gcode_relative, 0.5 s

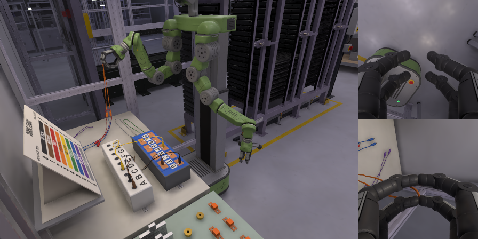R 600 -142 1281, 89 7 -46, 46 -5 89, 0, tips 18 -5 131, 18 5 132, -18 6 133, -18 -6 133. L 4 489 669, 0 1 -100, 89 47 0, 24, tips 18 20 146, 18 -20 147, -18 -20 147, -18 20 147. Base. Camera 898 1180 1586, -45 -75 -49, -84 54 -6

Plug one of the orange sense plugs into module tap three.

T1 G91 G1 X5.9 Y0.7 Z13.1 A-0.4 B-2.4 C-0.1 S0.3
T2 G91 G1 X0.0 Y0.0 Z0.0 A0.0 B0.0 C0.0 S23.3
